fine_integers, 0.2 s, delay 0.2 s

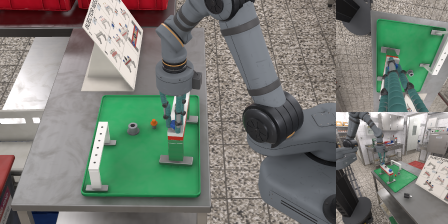R 474 95 149, 1 0 -100, 3 100 0, 25. Camera -260 906 1090, 53 -56 -63, -74 -67 -3
47445,9499,14853,510,31351,-25,2458

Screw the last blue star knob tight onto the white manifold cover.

47390,9408,14854,-3594,31112,-87,3679
